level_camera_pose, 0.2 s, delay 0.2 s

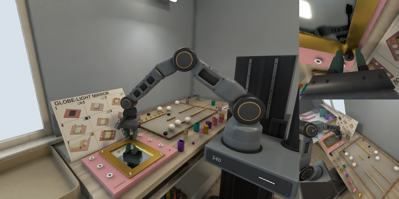R -111 400 771, -1 100 0, -95 0 33, 34. Base. Camera 450, -1 25 97, 100 3 0
R472600443499600500405500533034 B500500500

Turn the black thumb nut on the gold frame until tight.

R472600443499600500405500533017
